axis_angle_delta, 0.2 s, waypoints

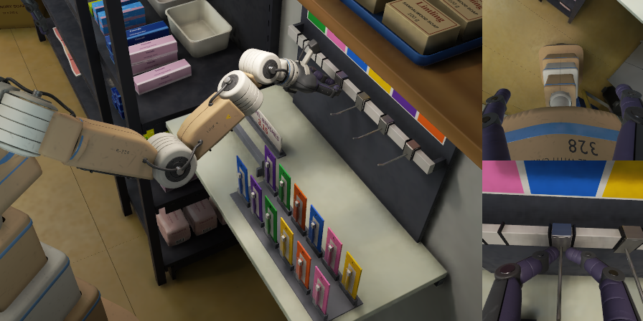R 589 -648 267, 69 -50 -53, -58 -81 0, 7, tips 0 -12 145, 0 11 146. L 283 -26 437, 0 0 -100, 0 -100 0, 126, tips 0 75 146, 0 -74 147. Base. Camera -442 -917 1124, 61 30 -73, 45 -89 1

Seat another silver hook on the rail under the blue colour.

right position: -0.1 0.1 0.0; gripper: 2.0; thumb: 0.0 -0.7 0.1; index: 0.0 0.8 0.1
base: 0.0 0.0 0.0
